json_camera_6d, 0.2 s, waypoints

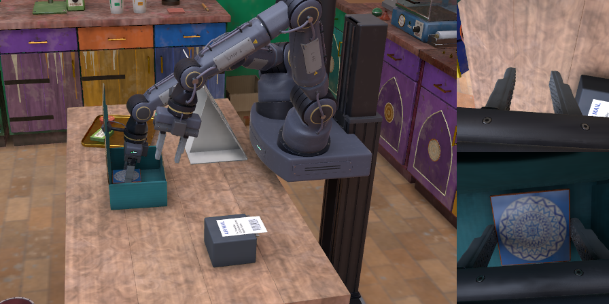R -309 71 1900, -23 89 39, -17 -43 89, 85. L -155 10 1587, -28 89 37, 94 17 29, 40. Base. Camera 923, 2 -90 -44
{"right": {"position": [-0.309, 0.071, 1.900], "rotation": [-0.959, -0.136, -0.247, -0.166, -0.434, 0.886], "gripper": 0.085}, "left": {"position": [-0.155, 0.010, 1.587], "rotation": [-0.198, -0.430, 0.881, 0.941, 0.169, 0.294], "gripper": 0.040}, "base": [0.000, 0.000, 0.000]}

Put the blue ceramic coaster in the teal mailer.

{"right": {"position": [-0.309, 0.078, 1.903], "rotation": [-0.959, -0.138, -0.248, -0.167, -0.433, 0.886], "gripper": 0.100}, "left": {"position": [-0.155, 0.010, 1.587], "rotation": [-0.198, -0.429, 0.882, 0.941, 0.169, 0.293], "gripper": 0.040}, "base": [0.000, 0.000, 0.000]}
